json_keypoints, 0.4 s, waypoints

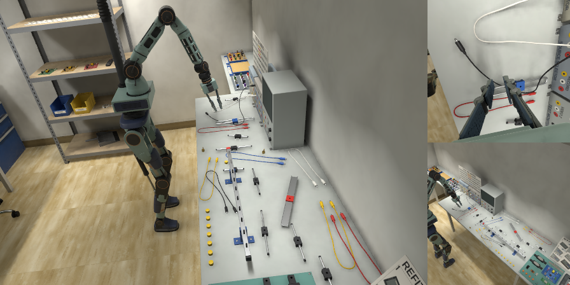R 499 22 93, 26 -7 -96, 95 18 24, 26. Base. Camera 457 -1773 994, -1 84 -55, 99 -6 -10
{"arm": {"points": [468.8, 30.3, 208.3, 477.5, 18.2, 87.0, 521.4, 26.7, 98.1]}, "base": [0.0, 0.0, 0.000]}

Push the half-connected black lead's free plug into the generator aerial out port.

{"arm": {"points": [453.6, 5.8, 196.1, 435.7, -10.1, 76.3, 480.7, -0.5, 77.1]}, "base": [0.2, -0.3, 0.000]}
